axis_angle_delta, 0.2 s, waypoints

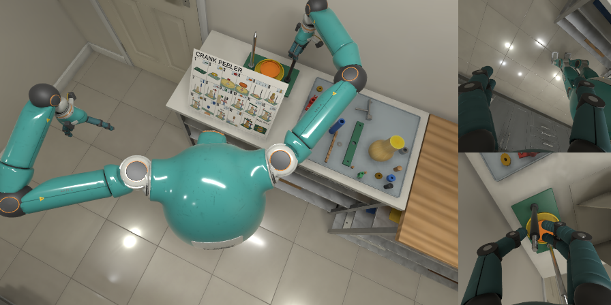R 530 -412 223, 0 1 -100, -64 77 1, 23, tips 0 -21 146, 12 19 146, -12 20 146. L 232 430 278, 0 0 -100, 0 -100 0, 126, tips 0 75 145, 12 -74 147, -12 -74 147. Base. Camera -175 -42 1131, 30 -3 -95, -10 -100 0

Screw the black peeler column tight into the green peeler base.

right position: 0.0 0.1 0.1; rotation: 0.00 -0.02 1.00 27.5; gripper: 2.3; thumb: 0.0 0.0 0.0; index: 0.0 0.1 0.0; middle: 0.0 -0.1 0.0
left position: 0.0 0.0 0.0
base: 0.0 0.0 0.0
